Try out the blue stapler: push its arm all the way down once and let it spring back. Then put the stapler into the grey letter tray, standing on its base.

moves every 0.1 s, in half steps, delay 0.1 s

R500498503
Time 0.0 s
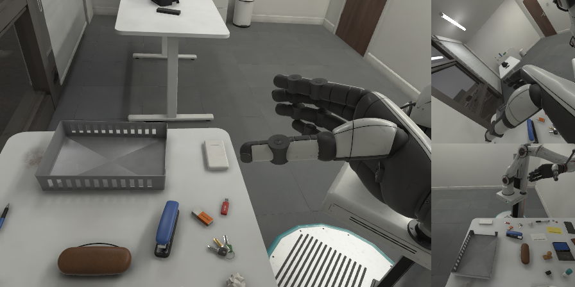C539 R521556332409517537537499593136t521485675i530648677m506649678r482650673l460647646e618534367

R496508505510496497500t500506501i500494501m500494500r500494500l500496502
R492520507523492492500t500511501i500489501m500488500r500488500l500492504
R491528509531488488500t500511501i500488501m500488500r500488500
R490530507534486488500t500512500i500489500m500488500r500488500
R489530509532484486500t500512500i500489500m500488500r500488500l501497502
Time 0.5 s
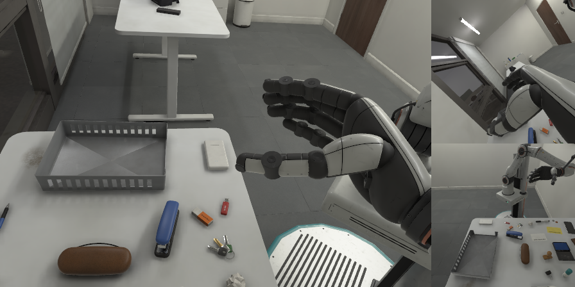C539 R519562333407517533528477593116t521497677i530635678m506636678r482636673l460639650e619533369

R490530510531484485500t500512500i500489500m500488500r500488500l501496502
R490530510531484485500t500513500i500489500m500488500r500488500
R489530509531482485500t500512500i500489500m500488500r500488500l500494503
R489530509529482484500t500511500i500489500m500488500r500488500l500493503
R490530510527482483500t500509500i500490500m500495500r500495500l500491503
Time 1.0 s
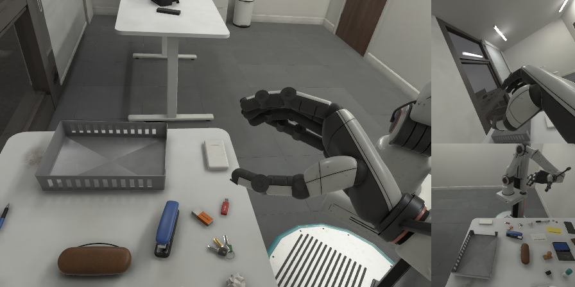C539 R516570334405522524510450586082t521515677i530618678m506618678r482618673l461634653e621530373

R487532511526480482500i500497500r500495500l500489502
R486534512527478480500t500499500i500498500m500497500l500497501
R486534512524478480500t500498500i500499500m500499500l500497500
R486534512521478478500t500508499i500493499m500497499l500494499
R485536511519476477500t500502500i500499500m500498500l500499499
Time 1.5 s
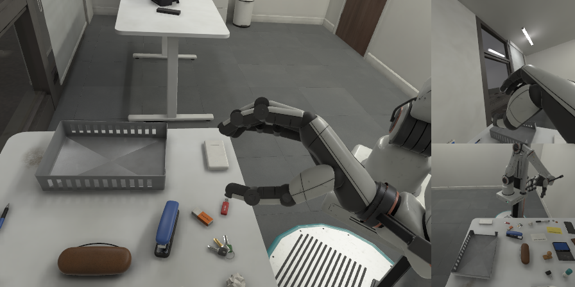C539 R512581336407536511481430569069t521521677i530610678m506612678r482611673l461620656e625525383

R482540511518474476500t500505500i500497500m500497500l500497499
R479542512516474475500t500498500i500502500m500499500l500495500
R478544513513476472500i500501500
R478544513508476471500t500498500
R478546513506474472500
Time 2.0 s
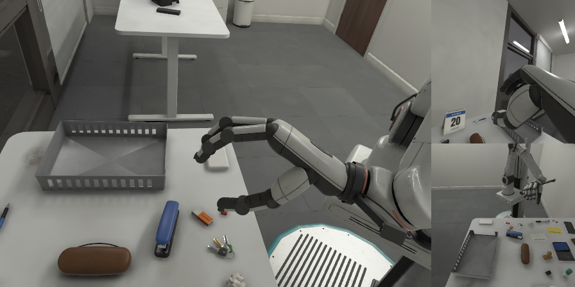C539 R506595338418557496449431551065t521523676i530610678m506610677r482611673l461614655e629522394

R477548515504474471500
R474550516501476468500
R473552513499478467500
R472552514496478468500
R471552513494478468500
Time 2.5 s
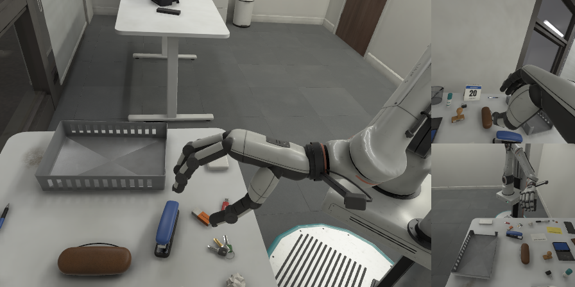C539 R500611340441578479421450536066t521523676i530610678m506610677r482611673l461614655e631521401

R469554515492480470500
R469558515491482469500
R467558515488482469500
R465558514487482471500
R464562516487482471500
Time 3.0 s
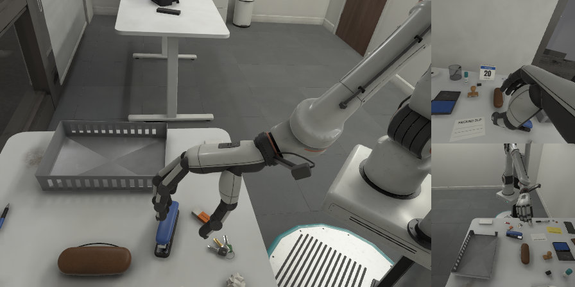C539 R493628343472588462405479522066t521523676i530610678m506610677r482611673l461614655e621522400

R467562515486484472500
R467560515484486474500
R475540511489490482500
R486512505495496494500
hold
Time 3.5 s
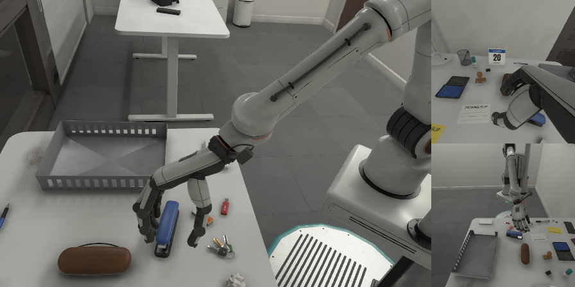C539 R488642345496587450401501511066t521523676i530610678m506610677r482611673l461614655e606528400

hold
hold
hold
hold
R502496501
hold
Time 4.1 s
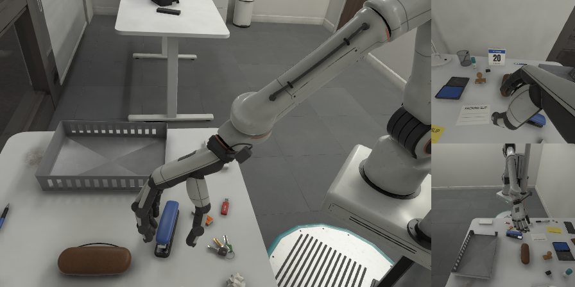C539 R488641345494587451401500512066t521523676i530610678m506610677r482611673l461614655e606527400

hold
R502500504
R509512511
R516524522
R518534526
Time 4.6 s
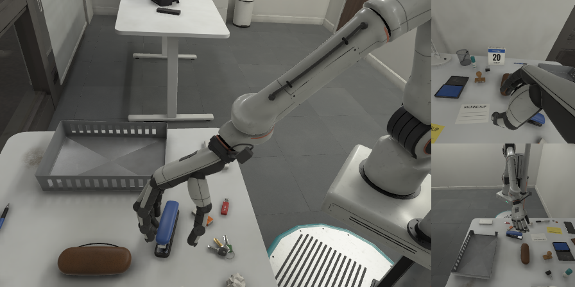C539 R489644347494587451401500511066t521523676i530610678m506610677r482611673l461614655e606527400

R520536524
R514538518
R509532511
R504530505
R503526502
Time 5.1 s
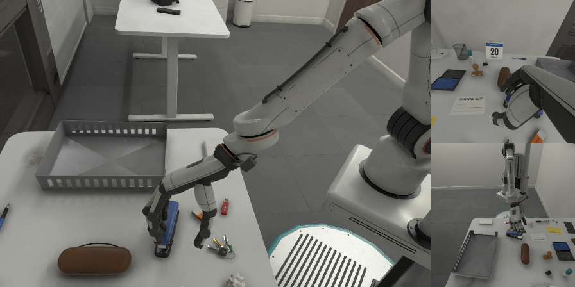C539 R492653351494587451401500511066t521523676i530610678m506610677r482611673l461614655e603528401

R504528501
R504532501
R506536502
R505538504r497502501
R506540505r497503502
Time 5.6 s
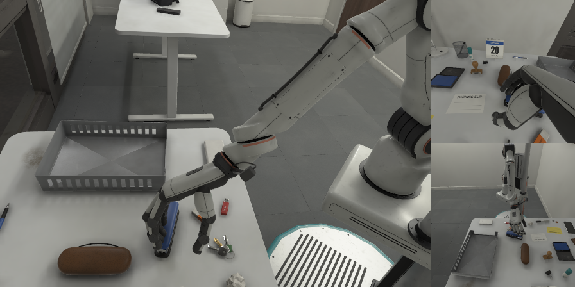C539 R491658351492587451401497511066t521523676i530610678m506610677r485608671l461614655e599531400

R509540504r496505502
R512540504r496506503
Rr495507503
Rr493507503
Rr492508504
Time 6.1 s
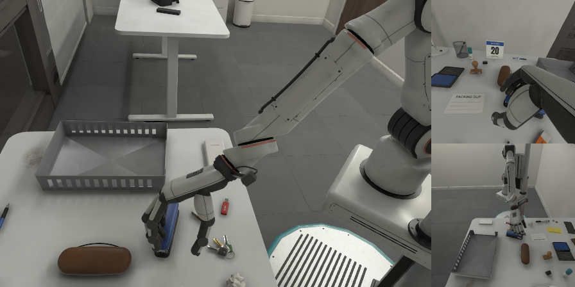C539 R490658351490587452401495510066t521523676i530610678m506611677r486606670l461614655e598531399

R512534504r494509504
R511510505r493510504
R511482505r492511504
R506462505r492510503
R505456504
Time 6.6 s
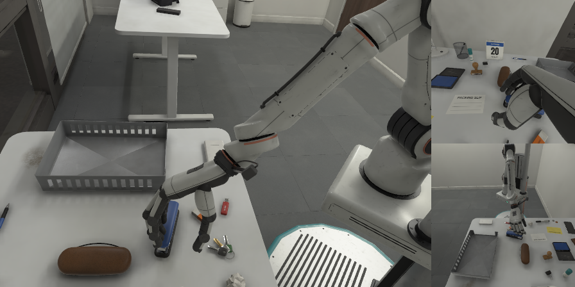C539 R491653351492587452401498511066t521523676i530610678m506610677r479613674l461614655e603529400

R501462508r496505501
R493472527r504496499
R487488545r506494498
R480496555r505494498
R476502560r502497499
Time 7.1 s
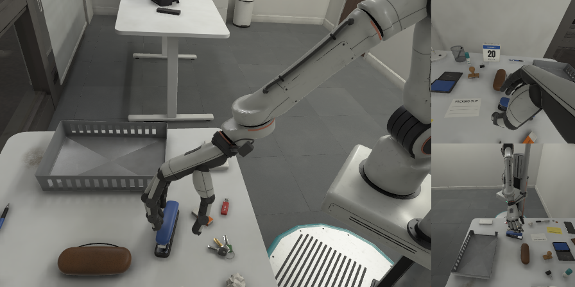C539 R490647358494587451401500512066t521523676i530610678m506610677r481613673l461614655e606527403

R478504561
R480506557
R482504556
R484502545
R494502525
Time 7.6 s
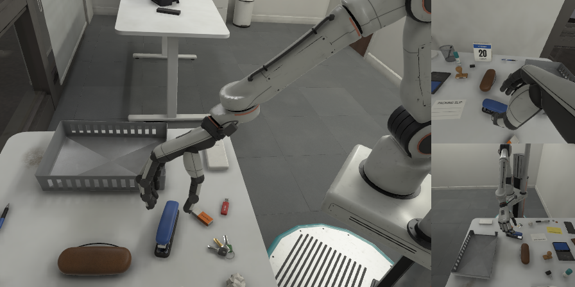C539 R484649374494587451401500511066t521523676i530610678m506610677r482611673l461614655e601529408

hold
hold
hold
hold
R502518501
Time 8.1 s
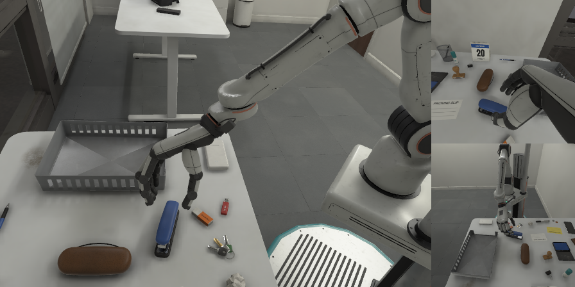C539 R483649375494587451401500512066t521523676i530610678m506610677r482611673l461614655e600529409

R502538501500498500500
R502550501
R502546501t500502500i500497500m500498500r500497500l500497500
R502540501t500508500i500491500m500492500r500491500l500491500
R502532501t500512500i500488500m500489500r500488500l500488500
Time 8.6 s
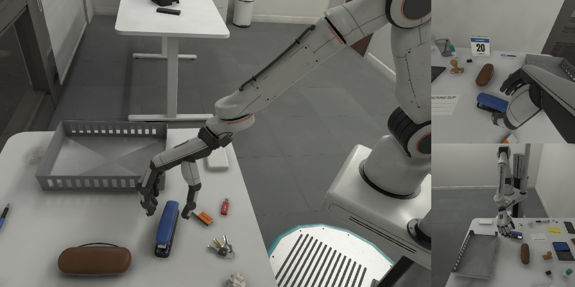C539 R483661375495587451401500510061t521525676i530606678m506608677r482608673l461610655e593534409

R502518501t500511500i500488500m500489500r500488500l500488500
Rt500510500i500487500m500489500r500487500l500488500
Rt500509500i500488500m500489500r500487500l500488500
Rt500510500i500494500m500489500r500494500l500495500
Rt500497500i500499500m500496501r500495500l500495500
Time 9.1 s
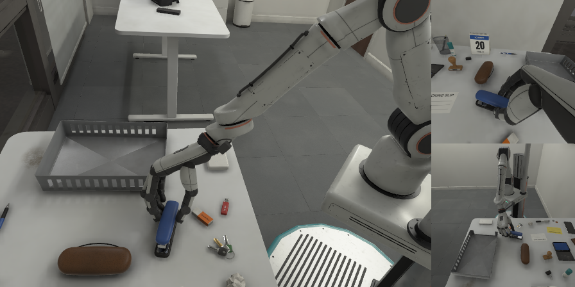C539 R483663376495587451401500511032t521537677i530591679m506591678r482589673l461592655e591535409

Rt500505498i500494498m500500499r500498499l500496500
Rt501517495i500488497m500498498r501497499
Rt502529492i499484495m500495497r501496499
Rt503530491i499483495m500494498
Rm500493497r500496499l500499500
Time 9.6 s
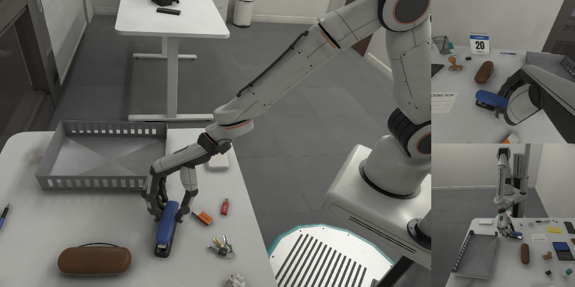C539 R483663375495587451401500511030t522539676i530589679m506590677r482588673l461588655e591535409

Ri499482494
Rr500496498
R502494501
R502474501
R499452504
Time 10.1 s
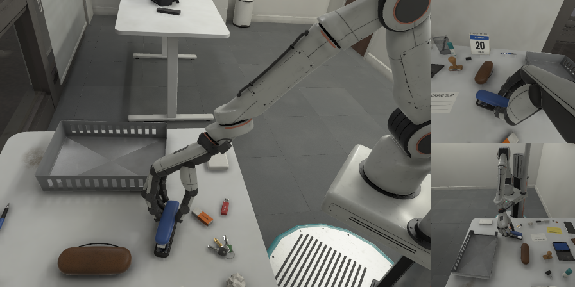C539 R483662376495587451401500511029t522539676i530590678m505590677r482587672l461587655e592534409

R498426506500502503500
R496412509500506503500t502529491m501494498r500498500
R487406521501516508500
R478414533502526511500
R469438546503532510500r501496499
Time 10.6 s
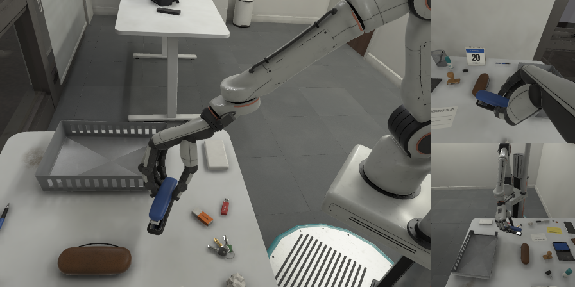C539 R479640380484587453403494523029t522539676i530590678m506590677r482588673l461587655e606527409

R460464555502534507500
R452482562502536504500
R451492563502536501500
R450496562500538500500
R452498562500538500500
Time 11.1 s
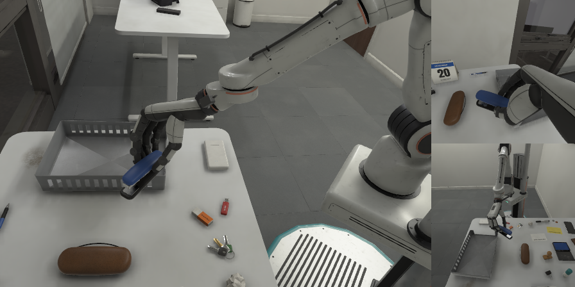C539 R466635397467586462416491553029t522539676i530590678m506590677r482587673l461587655e604528409

R452496562501536498500
R451494561501536498500
R450496562500538500500
R450496562498538499500
R448500564497536500500
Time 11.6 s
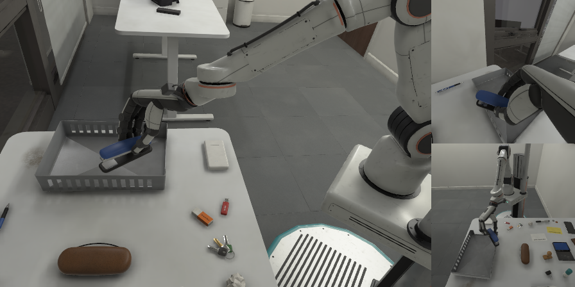C539 R453635415458587473438494578029t522539676i530590678m506590677r482587673l461587655e594533409

R448504564497536500500
R447516565497538498500
R448526561497536498500
R455536554497530498500
R466536540496524499500
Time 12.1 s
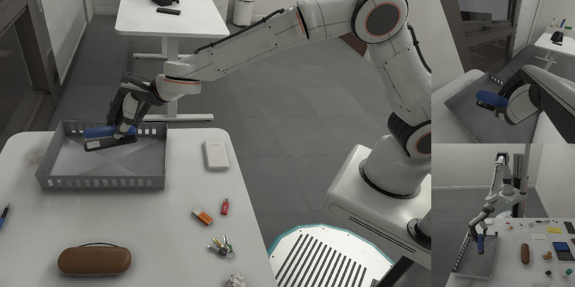C539 R439641432453587484465499594029t522539676i530590678m506590677r482587673l461587655e579545411

R483522523497514500500
hold
R502496501
hold
R502502501
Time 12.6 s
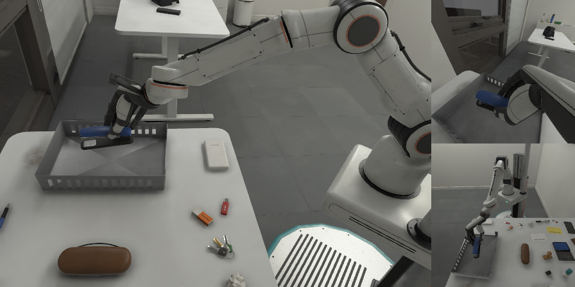C539 R436644435452587486471500596029t522539676i530590678m506590677r482587673l461587655e576548411

R503518502499500502500
R504540501498500503500
R504554501496500505500
R504556501496500505500
R503546502
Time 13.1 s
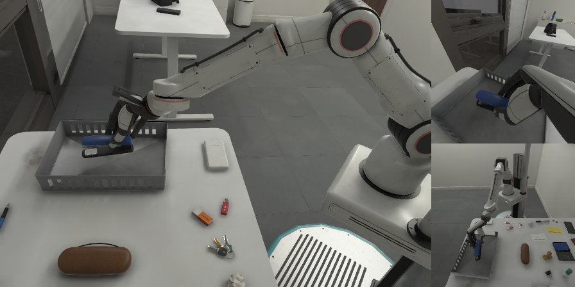C539 R436656435450585484471501596029t522539676i530590678m506590677r482587673l461587655e573552412

R504538501500502503500
R503528500
R503520500499500502500
R502508501
R504504501
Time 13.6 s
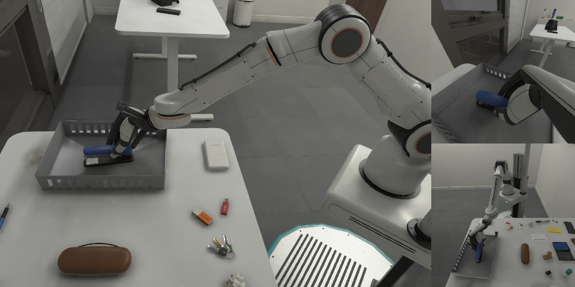C539 R436663435449584484471501596029t522539676i530590678m506590677r482587673l461587655e570555412

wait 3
Rt501519496i500488497m500496499r500498499
Rt500504499i500497499m500499500r500499500
Rt500499500i500501500m500501500r500501500l500501500
Rt500499500i499502500m500502500r500502500l500502500
Rt500499500i500502500m500502500r500503500l500503500
Rt500498500i500502500m500503500r500503500l500503500
Rt499494499i500509499m500507500r500509500l500509500
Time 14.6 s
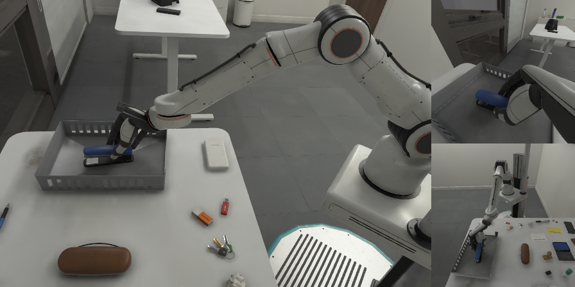C539 R436663435449584484471501596034t522536677i530592679m506592677r482589673l461589655e570555412

Rt499493500i500510500m500508501r500512500l501513500
Rt499496500i500507500l500513500
Rt500500501i500502500m500503500l500508500
R502492501t500499500i500502500m500504500r500504500l500506500
R502476501t500493500i500508500m500509500r500509500l500509500
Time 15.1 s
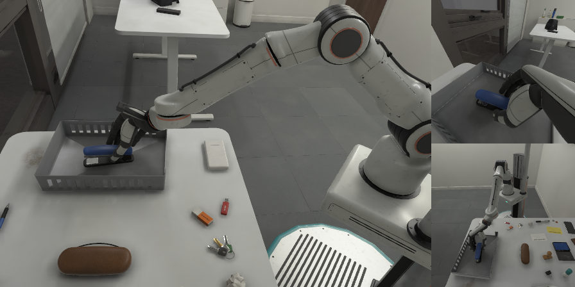C539 R436663435449584484471501596049t521531677i530601678m506600678r482602673l461604655e570555412

R502456501t500487500i500513500m500514500r500514500l500513500
R504436501t500485500i500515500m500515500r500515500l500515500
R510424500l500510500
R518418499
R527418497
